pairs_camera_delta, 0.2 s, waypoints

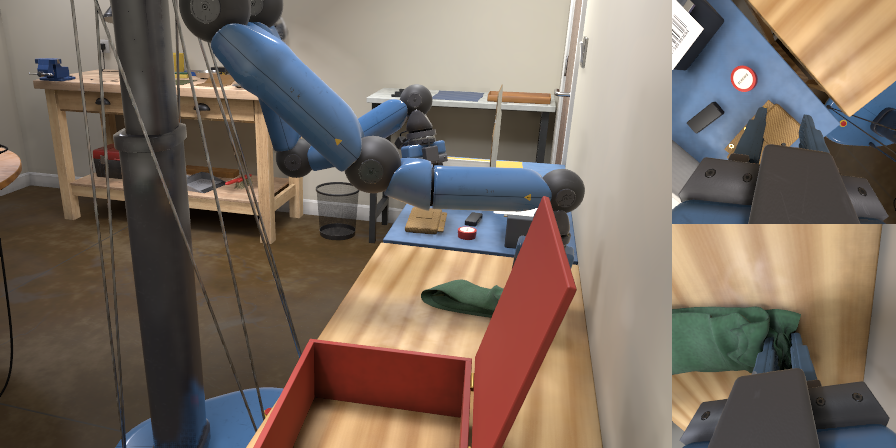R 353 150 1136, -11 92 38, 94 23 -27, 20. L 223 -69 1482, 16 98 13, -94 19 -27, 43. Base. Camera 544, 0 -94 -34

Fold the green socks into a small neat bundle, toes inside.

R: position x=-1 y=+1 z=+0 rotation rx=+0.0 ry=+0.0 rz=+0.2 grip=-9 | L: position x=+0 y=+0 z=+0 | base forward=+0 left=+0 turn_left=+0.0
